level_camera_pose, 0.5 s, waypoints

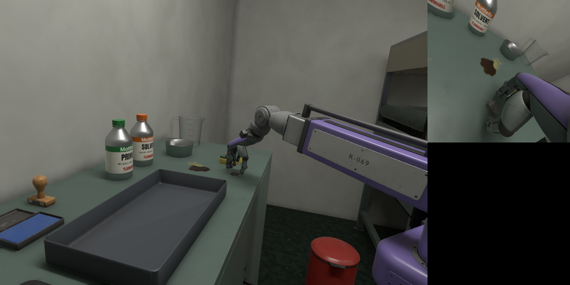R 96 307 933, 0 100 0, -62 0 79, 51, tips 15 14 122, 21 80 123, 4 81 123, -12 82 120, -28 82 106. Camera 338, 1 23 97, 100 -6 0
R524577483500600500438500579051t500500500i500500500m500500500r500500500l500500500

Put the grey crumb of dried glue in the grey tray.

R524582483500600500438500579052t500499500
